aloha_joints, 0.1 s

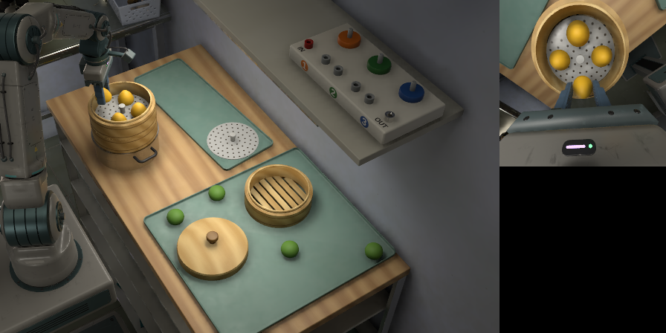R joints -63 22 -19 106 9 53 78, 375 356 203, 0 1 -100, -61 -79 -1, 37. Torso joints 537. Base. Camera -55 -1014 1442, 37 56 -74, 85 -53 2
[-1.108, 0.388, -0.328, 1.846, 0.160, 0.928, 1.360, 0.34, 0.537, 0.000, 0.000, 0.000]

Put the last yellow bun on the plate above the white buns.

[-1.114, 0.437, -0.339, 1.884, 0.196, 0.849, 1.327, 0.33, 0.537, 0.000, 0.000, 0.000]
